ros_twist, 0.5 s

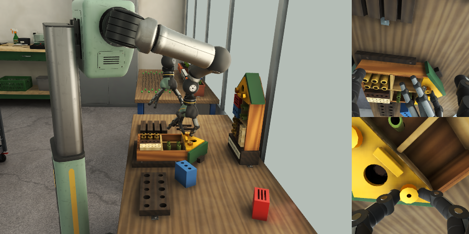R 445 -5 97, -1 2 -100, -53 85 2, 23, tips 0 -23 145, 23 96 135, 0 18 147, -23 97 135. L 427 183 181, -9 -30 -95, 96 -29 0, 126, tips 0 76 145, 23 -102 130, 0 -74 147, -23 -102 129. Base. Camera -209 -1212 659, 41 85 -33, 90 -43 4

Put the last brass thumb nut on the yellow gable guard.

right_twist: {linear: {x: 0.002, y: 0.000, z: -0.001}, angular: {x: 0.00, y: 0.00, z: -1.29}}
right_gripper: {position: 0.006}
right_thumb: {thumb_x: 0.000, thumb_y: 0.013, thumb_z: -0.003}
right_index: {index_x: 0.000, index_y: -0.021, index_z: 0.012}
right_middle: {middle_x: 0.000, middle_y: -0.016, middle_z: -0.005}
right_ring: {ring_x: 0.000, ring_y: -0.017, ring_z: 0.012}
left_twist: {linear: {x: 0.000, y: 0.000, z: 0.000}, angular: {x: 0.00, y: 0.00, z: 0.00}}
left_gripper: {position: 0.126}
left_thumb: {thumb_x: 0.000, thumb_y: 0.000, thumb_z: 0.000}
left_index: {index_x: 0.000, index_y: 0.000, index_z: 0.000}
left_middle: {middle_x: 0.000, middle_y: 0.000, middle_z: 0.000}
left_ring: {ring_x: 0.000, ring_y: 0.000, ring_z: 0.000}
cmd_vel: {linear: {x: 0.000, y: 0.000}, angular: {z: 0.000}}
